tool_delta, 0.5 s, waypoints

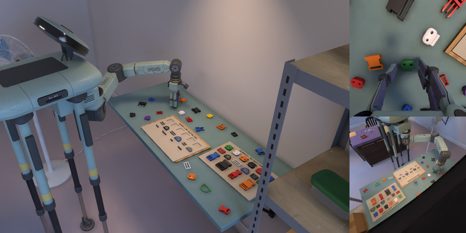R 8 1000 1673, 0 100 1, -45 1 -89, 52. Base. Camera 1042, 0 55 83, 100 0 0

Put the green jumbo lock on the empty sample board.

R500500514499501500500 B500500500
